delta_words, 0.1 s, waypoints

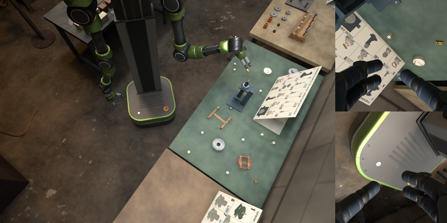R -440 1577 798, 52 84 13, 44 -40 81, 29, tips 0 -24 145, 12 23 147, -12 23 146. L 481 1052 788, 61 77 -19, -10 31 94, 24, tips 0 21 145, 12 -20 146, -12 -20 146. Base. Camera 2042, -2 92 40, 100 2 0

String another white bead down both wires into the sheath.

R near 1 tipaway 0 close 1i500500500m500500500 L right 1 down 26 away 26 tipnear 30 ccw 30 tipright 3 open 1t500500500i500499500m500500500 B500500500
